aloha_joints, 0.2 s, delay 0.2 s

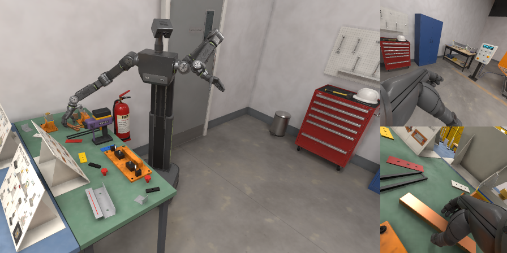R joints -11 48 12 53 82 -37 -31, 341 -619 20, -2 14 -99, 93 -35 -7, 48, tips 13 9 105, 17 70 105, 3 70 106, -10 70 102, -23 72 92. L joints 11 142 -18 141 -115 77 12, 364 482 515, 69 38 -61, 49 -87 2, 81, tips 13 10 103, 18 -89 104, 3 -89 105, -11 -90 102, -24 -88 86. Torso joints 931. Base. Camera 1787 525 1009, -87 -11 -49, -18 98 10
[0.197, 2.482, -0.321, 2.465, -2.000, 1.338, 0.206, 1.00, 0.013, 0.010, 0.103, 0.018, -0.089, 0.104, 0.003, -0.089, 0.105, -0.011, -0.090, 0.102, -0.024, -0.088, 0.086, -0.186, 0.839, 0.206, 0.920, 1.426, -0.647, -0.547, 0.60, 0.013, 0.009, 0.105, 0.017, 0.070, 0.105, 0.003, 0.070, 0.106, -0.010, 0.070, 0.102, -0.023, 0.072, 0.092, 0.931, 0.000, 0.000, 0.000]

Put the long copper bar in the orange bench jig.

[0.196, 2.482, -0.321, 2.465, -2.000, 1.338, 0.206, 1.00, 0.013, 0.010, 0.103, 0.018, -0.089, 0.104, 0.003, -0.089, 0.105, -0.011, -0.090, 0.102, -0.024, -0.088, 0.086, -0.177, 0.835, 0.205, 0.904, 1.429, -0.647, -0.562, 0.60, 0.013, 0.009, 0.105, 0.017, 0.070, 0.105, 0.003, 0.070, 0.106, -0.010, 0.070, 0.102, -0.023, 0.073, 0.092, 0.931, 0.000, 0.000, 0.000]
